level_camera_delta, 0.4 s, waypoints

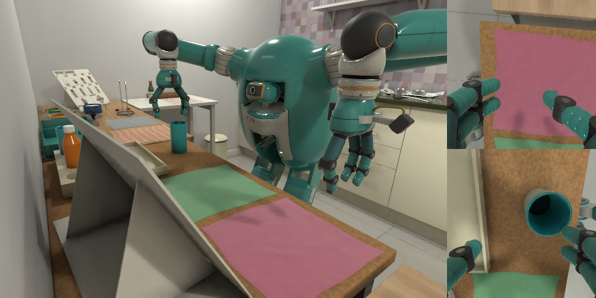R -186 177 926, 0 100 -1, 79 0 62, 85, tips 0 -52 146, 12 51 147, -12 51 147. L 214 200 427, 0 100 1, -81 1 -59, 45, tips 0 31 145, 12 -30 147, -12 -30 147. Base. Camera 1138, 0 32 95, 100 -1 0

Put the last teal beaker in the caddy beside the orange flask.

R502499501500500500500t500500500i500500500m500500500 L502499501500500500501t500500500i500500500m500500500 B480519452
